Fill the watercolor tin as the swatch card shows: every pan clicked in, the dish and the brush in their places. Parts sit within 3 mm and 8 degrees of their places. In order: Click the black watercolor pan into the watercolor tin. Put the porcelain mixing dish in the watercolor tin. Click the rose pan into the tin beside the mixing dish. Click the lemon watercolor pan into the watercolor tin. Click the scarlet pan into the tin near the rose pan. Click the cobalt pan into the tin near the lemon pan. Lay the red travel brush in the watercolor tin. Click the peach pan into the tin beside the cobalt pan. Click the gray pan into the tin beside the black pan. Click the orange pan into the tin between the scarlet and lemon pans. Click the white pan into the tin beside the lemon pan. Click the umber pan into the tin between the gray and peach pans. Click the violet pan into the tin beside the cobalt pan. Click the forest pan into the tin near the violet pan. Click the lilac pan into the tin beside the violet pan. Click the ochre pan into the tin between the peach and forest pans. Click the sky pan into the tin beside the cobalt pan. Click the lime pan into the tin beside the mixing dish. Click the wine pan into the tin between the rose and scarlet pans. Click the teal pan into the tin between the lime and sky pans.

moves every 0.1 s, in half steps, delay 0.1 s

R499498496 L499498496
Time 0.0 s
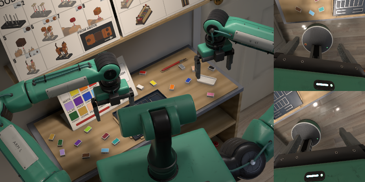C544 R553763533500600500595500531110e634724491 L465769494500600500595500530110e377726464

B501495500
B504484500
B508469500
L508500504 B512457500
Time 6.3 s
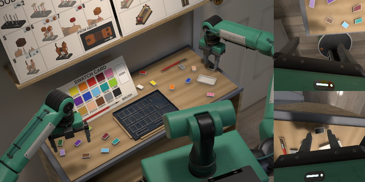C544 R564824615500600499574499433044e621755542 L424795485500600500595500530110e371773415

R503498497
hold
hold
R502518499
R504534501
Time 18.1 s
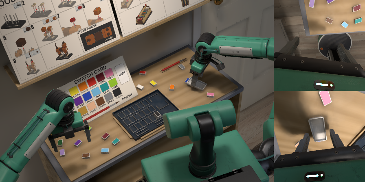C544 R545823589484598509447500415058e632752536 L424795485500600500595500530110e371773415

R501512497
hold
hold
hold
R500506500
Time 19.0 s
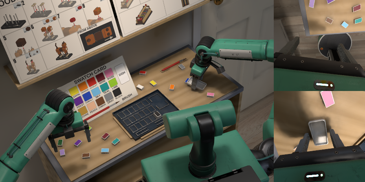C544 R545827589485598509447500415058e631754537 L424795485500600500595500530110e371773415

R501500497
hold
R502498499500500500477
hold
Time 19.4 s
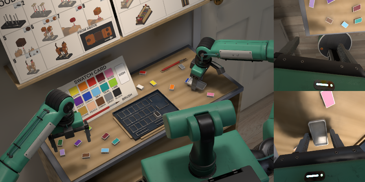C544 R545828589484598510447500415048e632754537 L424795485500600500595500530110e371773415

hold
hold
R501490497
R501474497
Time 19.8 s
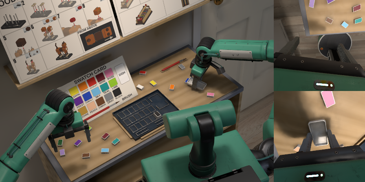C544 R545827589484598510447500415043e632754537 L424795485500600500595500530110e371773415

R492468494499504498500
R478476487497512497500
R456486478496516495500
R435492466495518493500
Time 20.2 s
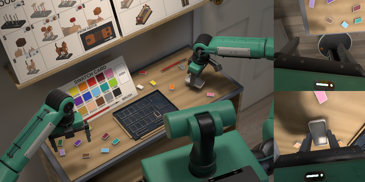C544 R540822587487599509441500419043e627750538 L424795485500600500595500530110e371773415

R419494457495520493500e418472521
R411496453494520494500e409472518
R408498452494520494500
R408500452494522494500
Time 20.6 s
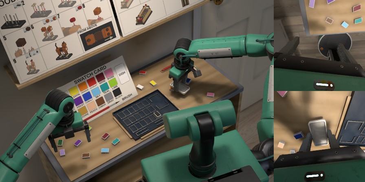C544 R521822577494600506429500429043e608745541 L424795485500600500595500530110e371773415

R416500456494522496500
R429502462494520496500
R446504468494518496500
R465508479495516498500
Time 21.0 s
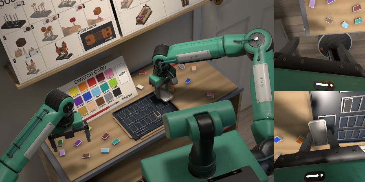C544 R504823568499600502419501441043e591743543 L424795485500600500595500530110e371773415

R483512487496512499500
R496516495
R502514499
hold
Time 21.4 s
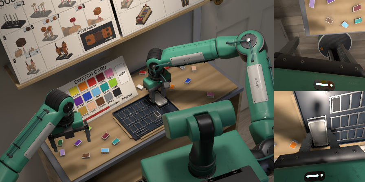C544 R502826567500600500416500446043e588745544 L424795485500600500595500530110e371773415

hold
hold
R504500499
R504504499e494498500
R501508497
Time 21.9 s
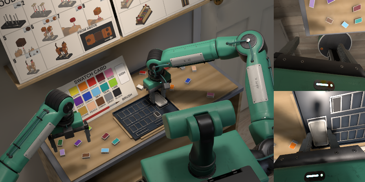C544 R502826567500600500416500446043e588745544 L424795485500600500595500530110e371773415

R501508497
R502508499
R502506499
hold
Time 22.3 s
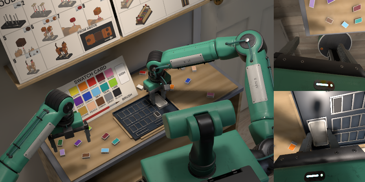C544 R502828567499600501416500446043e588745544 L424795484500600500595500530110e371773415

hold
R502498499500500500500
hold
hold
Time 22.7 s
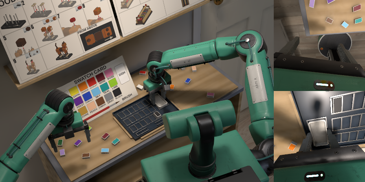C544 R502828567499600501416500446043e588745544 L424795485500600500595500530110e371773415

hold
R502500499500500500510
R502500499500500500504
hold
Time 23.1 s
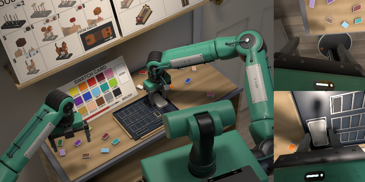C544 R502828567500600501416500446051e588745544 L424795485500600500595500530110e371773415

hold
hold
R503498497
R503502497498498501500
hold
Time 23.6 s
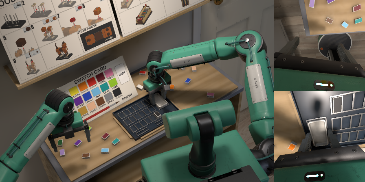C544 R502828567500600501416500446047e588745544 L424795485500600500595500530110e371773415

R504498499
R502482499
R502464499
R515466499500508500500
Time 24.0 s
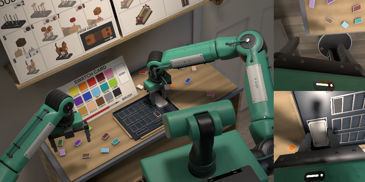C544 R502826567499600500416500445047e588744543 L424795485500600500595500530110e371773415

R532480501499520498497
R556492503499528498500
R577496506500532500500
R592496507500534500500
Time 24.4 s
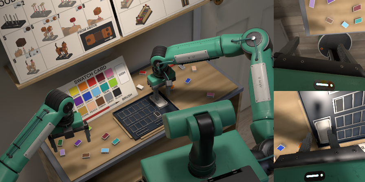C544 R508823567500600500410500456044e594742542 L424795485500600500595500530110e371773415

R599498505500534500500e576488481
R600498507500534500500
R600500507499536498500e588516483
R600502507499534498500e590530485
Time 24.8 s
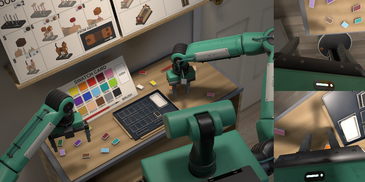C544 R532822569500600500401500485044e617741537 L424795485500600500595500530110e371773415

R600502507500534500500e591538482
R591500505500534500500e580536480
R578502504499534498500
R556504503499530498500
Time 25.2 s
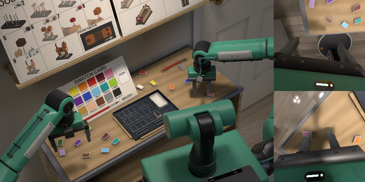C544 R552823571500600500401500511044e636747532 L424795485500600500595500530110e371773415

R535504502499526498500e526514491
R518504502500518500500e515524501
R506506500e505524507
R503506497
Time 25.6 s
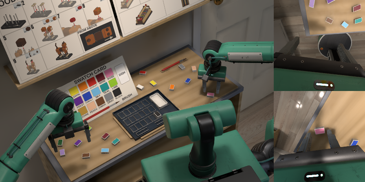C544 R559824572500600500404500528044e640751531 L424795485500600500595500530110e371773415

hold
hold
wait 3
R500498500
hold
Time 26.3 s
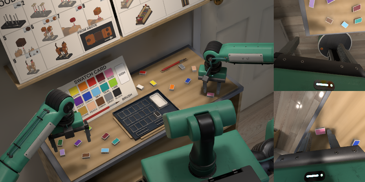C544 R559825572500600500404500527044e641752531 L424795485500600500595500530110e371773415

R499500498
hold
hold
R499512498
